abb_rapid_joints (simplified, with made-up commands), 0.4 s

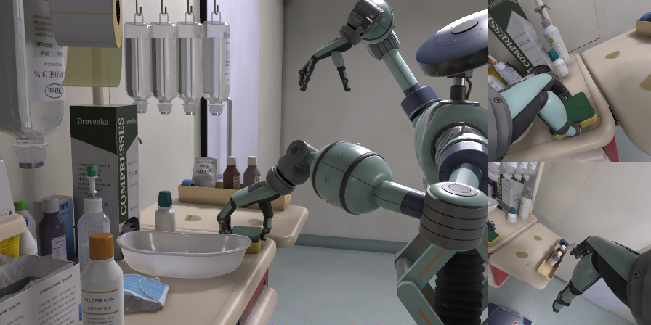R joints 147 22 -90 105 -71 92 -97, 384 -4 1321, 0 0 -100, 100 0 0, 96, tips 15 -12 123, 21 106 124, 4 106 125, -13 107 122. L joints 33 79 -26 124 59 -66 54, 510 360 1011, 12 -17 -98, -98 -15 -10, 60, tips 15 -9 124, 21 -84 125, 4 -84 125, -12 -85 122. Torso joints 396. Camera 253 1432 1346, 24 -96 -16, -97 -24 1
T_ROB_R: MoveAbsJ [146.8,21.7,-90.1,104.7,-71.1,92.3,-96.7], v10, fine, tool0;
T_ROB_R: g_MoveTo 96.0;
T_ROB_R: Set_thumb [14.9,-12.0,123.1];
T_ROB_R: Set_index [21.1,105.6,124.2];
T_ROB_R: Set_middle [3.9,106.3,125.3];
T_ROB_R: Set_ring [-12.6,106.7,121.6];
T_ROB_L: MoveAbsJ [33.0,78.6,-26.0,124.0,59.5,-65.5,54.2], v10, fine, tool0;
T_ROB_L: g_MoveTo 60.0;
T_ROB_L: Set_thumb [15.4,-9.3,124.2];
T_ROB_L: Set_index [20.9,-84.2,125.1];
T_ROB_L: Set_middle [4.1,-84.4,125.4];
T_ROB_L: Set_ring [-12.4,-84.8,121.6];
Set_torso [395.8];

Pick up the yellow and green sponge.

T_ROB_L: g_MoveTo 38.0;
T_ROB_L: Set_thumb [15.4,-23.8,123.2];
T_ROB_L: Set_index [20.9,-75.2,125.1];
T_ROB_L: Set_middle [4.1,-78.5,124.4];
T_ROB_L: Set_ring [-12.4,-77.9,121.6];
